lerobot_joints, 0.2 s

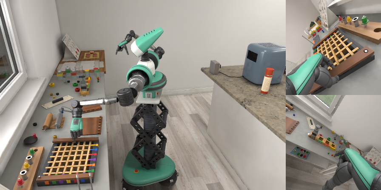R joints 108 106 -65 123 -77 89 -169, 319 -398 332, 1 1 -100, 99 17 1, 72, tips 15 -12 123, 15 105 124, 7 44 75, -10 40 66, -21 39 60. L joints 46 90 -56 92 54 -89 111, 359 645 61, 1 2 -100, 26 -97 -2, 13, tips 15 -27 124, 15 -67 126, 6 -45 63, -10 -42 56, -22 -42 51. Torso joints 341. Base. Camera -290 1728 962, 17 -88 -44, -98 -18 -1
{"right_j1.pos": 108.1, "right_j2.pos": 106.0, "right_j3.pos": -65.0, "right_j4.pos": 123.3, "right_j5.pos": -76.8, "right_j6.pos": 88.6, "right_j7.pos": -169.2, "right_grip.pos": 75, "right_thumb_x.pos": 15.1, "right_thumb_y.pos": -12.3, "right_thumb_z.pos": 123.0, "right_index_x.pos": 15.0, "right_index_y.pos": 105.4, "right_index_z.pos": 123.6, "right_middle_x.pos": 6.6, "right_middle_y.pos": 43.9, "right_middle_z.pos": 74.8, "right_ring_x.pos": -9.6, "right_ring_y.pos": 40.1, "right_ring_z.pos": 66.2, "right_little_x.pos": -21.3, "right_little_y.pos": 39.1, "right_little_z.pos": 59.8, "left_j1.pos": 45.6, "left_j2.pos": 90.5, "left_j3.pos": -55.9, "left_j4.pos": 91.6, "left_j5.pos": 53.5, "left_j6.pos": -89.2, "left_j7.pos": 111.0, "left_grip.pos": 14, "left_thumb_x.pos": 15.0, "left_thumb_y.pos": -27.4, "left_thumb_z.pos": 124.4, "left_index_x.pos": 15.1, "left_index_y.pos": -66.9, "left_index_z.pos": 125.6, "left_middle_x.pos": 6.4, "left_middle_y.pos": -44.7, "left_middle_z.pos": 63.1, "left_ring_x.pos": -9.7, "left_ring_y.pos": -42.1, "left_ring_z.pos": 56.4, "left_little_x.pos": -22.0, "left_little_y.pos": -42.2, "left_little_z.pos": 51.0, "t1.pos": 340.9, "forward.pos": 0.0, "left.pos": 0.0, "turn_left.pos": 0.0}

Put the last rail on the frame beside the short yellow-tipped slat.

{"right_j1.pos": 108.1, "right_j2.pos": 106.0, "right_j3.pos": -65.0, "right_j4.pos": 123.3, "right_j5.pos": -76.8, "right_j6.pos": 88.6, "right_j7.pos": -169.2, "right_grip.pos": 75, "right_thumb_x.pos": 14.9, "right_thumb_y.pos": -12.0, "right_thumb_z.pos": 123.1, "right_index_x.pos": 14.8, "right_index_y.pos": 105.7, "right_index_z.pos": 124.2, "right_middle_x.pos": 6.6, "right_middle_y.pos": 43.9, "right_middle_z.pos": 74.7, "right_ring_x.pos": -9.6, "right_ring_y.pos": 40.1, "right_ring_z.pos": 66.0, "right_little_x.pos": -21.1, "right_little_y.pos": 38.6, "right_little_z.pos": 60.3, "left_j1.pos": 45.2, "left_j2.pos": 90.1, "left_j3.pos": -56.2, "left_j4.pos": 91.3, "left_j5.pos": 53.3, "left_j6.pos": -88.6, "left_j7.pos": 111.4, "left_grip.pos": 0, "left_thumb_x.pos": 16.0, "left_thumb_y.pos": -40.0, "left_thumb_z.pos": 121.3, "left_index_x.pos": 17.2, "left_index_y.pos": -55.5, "left_index_z.pos": 123.0, "left_middle_x.pos": 6.4, "left_middle_y.pos": -44.8, "left_middle_z.pos": 63.0, "left_ring_x.pos": -9.8, "left_ring_y.pos": -42.3, "left_ring_z.pos": 56.3, "left_little_x.pos": -21.7, "left_little_y.pos": -42.2, "left_little_z.pos": 50.9, "t1.pos": 340.9, "forward.pos": 0.1, "left.pos": 0.0, "turn_left.pos": 0.0}
